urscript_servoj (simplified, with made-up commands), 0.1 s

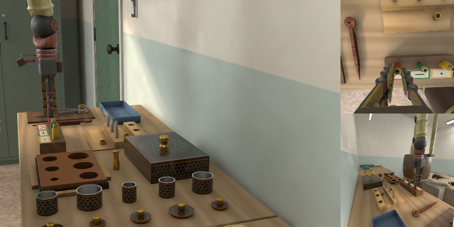R joints -52 25 43 98 -1 13 48, 320 363 96, 1 0 -100, 8 -100 0, 18. Torso joints 410. Camera 345 -1112 449, 25 94 -25, 97 -25 1
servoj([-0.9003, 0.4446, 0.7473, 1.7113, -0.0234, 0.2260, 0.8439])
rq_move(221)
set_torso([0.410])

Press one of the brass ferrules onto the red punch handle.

servoj([-0.9013, 0.4821, 0.7571, 1.6877, -0.0127, 0.2087, 0.8345])
rq_move(255)
